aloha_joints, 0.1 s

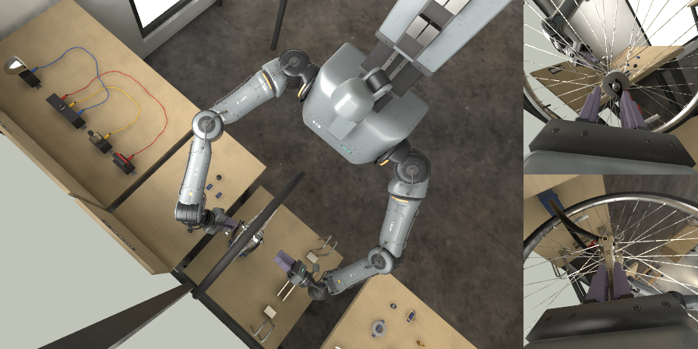R joints 78 19 -99 54 -72 43 45, 513 -71 177, -41 58 -71, -87 -1 49, 15. L joints 50 35 -119 49 67 64 -131, 472 156 124, 1 -100 0, -66 -1 -75, 36. Torso joints 568. Base. Camera 649 12 1458, -28 -10 -95, -66 75 11
[0.875, 0.607, -2.082, 0.858, 1.173, 1.109, -2.287, 0.39, 1.363, 0.334, -1.731, 0.947, -1.262, 0.753, 0.785, 0.16, 0.568, 0.000, 0.000, 0.000]

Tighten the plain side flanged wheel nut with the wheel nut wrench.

[0.876, 0.608, -2.085, 0.860, 1.174, 1.106, -2.288, 0.39, 1.349, 0.386, -1.684, 1.040, -1.236, 0.673, 0.820, 0.00, 0.568, 0.000, 0.000, 0.000]
